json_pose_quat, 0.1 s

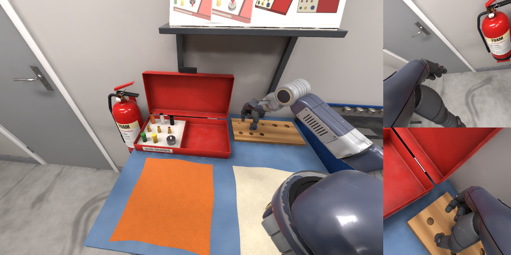R 450 -459 940, 0 0 -100, 99 -13 0, 29, tips 15 16 124, 15 77 126, 6 43 74, -10 40 66, -22 39 59. L 495 320 1177, 0 0 -100, -100 0 0, 96, tips 15 12 123, 21 -106 124, 4 -106 125, -13 -107 122, -28 -104 102. Base. Head -24 42. Camera 109 -34 1352, 68 -30 -67, -41 -91 0
{"right": {"position": [0.450, -0.459, 0.940], "rotation": [0.001, -0.750, -0.661, 0.001], "gripper": 0.029, "thumb": [0.015, 0.016, 0.124], "index": [0.015, 0.077, 0.126], "middle": [0.006, 0.043, 0.074], "ring": [-0.010, 0.040, 0.066], "little": [-0.022, 0.039, 0.059]}, "left": {"position": [0.495, 0.320, 1.177], "rotation": [0.001, 0.707, -0.707, -0.001], "gripper": 0.096, "thumb": [0.015, 0.012, 0.123], "index": [0.021, -0.106, 0.124], "middle": [0.004, -0.106, 0.125], "ring": [-0.013, -0.107, 0.122], "little": [-0.028, -0.104, 0.102]}, "base": [0.000, 0.000, 0.000], "head": [-0.418, 0.735]}

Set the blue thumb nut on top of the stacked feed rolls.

{"right": {"position": [0.455, -0.497, 0.934], "rotation": [0.002, -0.761, -0.648, 0.001], "gripper": 0.030, "thumb": [0.015, 0.017, 0.124], "index": [0.015, 0.078, 0.126], "little": [-0.021, 0.038, 0.059]}, "left": {"position": [0.494, 0.320, 1.178]}}
